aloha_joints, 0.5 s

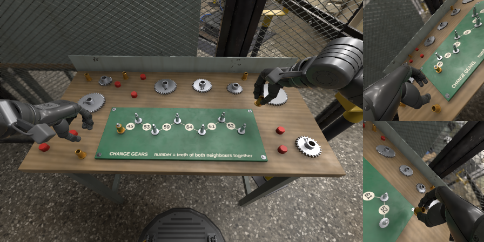R joints 67 65 -56 122 61 -77 42, 466 -256 100, 0 -1 -100, 98 18 0, 10, tips 16 33 124, 24 58 125, 6 58 125, -10 40 60, -21 40 54. L joints 61 90 -57 142 67 -60 40, 348 283 87, 1 1 -100, -95 30 -1, 26, tips 15 -26 124, 24 -67 125, 6 -67 126, -10 -40 66, -22 -39 59. Torso joints 264. Base. Head 0 50. Camera 99 0 482, 59 0 -81, 0 -100 0
[1.068, 1.577, -0.997, 2.475, 1.167, -1.049, 0.700, 0.27, 0.015, -0.026, 0.124, 0.024, -0.067, 0.125, 0.006, -0.067, 0.126, -0.010, -0.040, 0.066, -0.022, -0.039, 0.059, 1.176, 1.127, -0.972, 2.121, 1.060, -1.338, 0.734, 0.11, 0.016, 0.033, 0.124, 0.024, 0.058, 0.125, 0.006, 0.058, 0.125, -0.010, 0.040, 0.060, -0.021, 0.040, 0.054, 0.264, 0.000, 0.000, 0.000, -0.001, 0.879]

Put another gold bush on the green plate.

[0.992, 1.775, -1.095, 2.455, 1.250, -0.776, 0.455, 0.27, 0.015, -0.027, 0.124, 0.024, -0.068, 0.125, 0.006, -0.067, 0.126, -0.010, -0.040, 0.066, -0.021, -0.039, 0.059, 1.214, 0.872, -1.031, 2.179, 0.941, -1.505, 0.911, 0.00, 0.016, 0.045, 0.120, 0.023, 0.054, 0.124, 0.006, 0.052, 0.123, -0.010, 0.042, 0.056, -0.021, 0.041, 0.052, 0.264, 0.000, 0.000, 0.000, -0.002, 0.878]
